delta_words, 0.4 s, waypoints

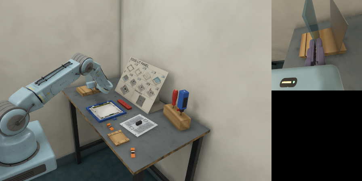R -297 579 1335, -59 21 78, 80 1 61, 3. Base. Camera 1481, 2 43 90, 100 -4 0

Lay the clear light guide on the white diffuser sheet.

R left 4 up 30 near 22 tipnear 9 cw 18 tipleft 16 close 3 B500500500
